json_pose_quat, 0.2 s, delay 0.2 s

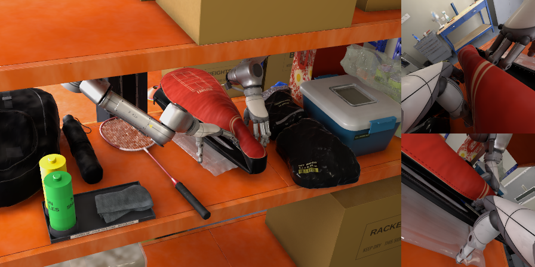R 658 -183 35, 19 17 -97, 28 94 21, 104, tips 9 -7 134, 26 136 123, 4 138 130, -15 136 122. L 700 -33 57, -2 -6 -100, -93 38 0, 99, tips 9 7 134, 24 -108 136, 7 -109 135, -11 -110 132. Base. Camera 1612 -1269 1064, -57 61 -55, 70 71 5
{"right": {"position": [0.658, -0.183, 0.035], "rotation": [0.082, 0.149, 0.981, 0.097], "gripper": 0.104, "thumb": [0.009, -0.007, 0.134], "index": [0.026, 0.136, 0.123], "middle": [0.004, 0.138, 0.130], "ring": [-0.015, 0.136, 0.122]}, "left": {"position": [0.700, -0.033, 0.057], "rotation": [0.027, 0.557, -0.830, 0.019], "gripper": 0.099, "thumb": [0.009, 0.007, 0.134], "index": [0.024, -0.108, 0.136], "middle": [0.007, -0.109, 0.135], "ring": [-0.011, -0.110, 0.132]}, "base": [0.000, 0.000, 0.000]}

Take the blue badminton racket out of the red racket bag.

{"right": {"position": [0.660, -0.166, 0.038], "rotation": [0.083, 0.140, 0.982, 0.094], "index": [0.027, 0.139, 0.121], "middle": [0.006, 0.145, 0.127], "ring": [-0.015, 0.140, 0.120]}, "left": {"position": [0.698, -0.038, 0.056], "rotation": [0.027, 0.554, -0.832, 0.017], "gripper": 0.100, "thumb": [0.009, 0.005, 0.134], "index": [0.029, -0.113, 0.134], "middle": [0.006, -0.109, 0.135], "ring": [-0.011, -0.110, 0.131]}}
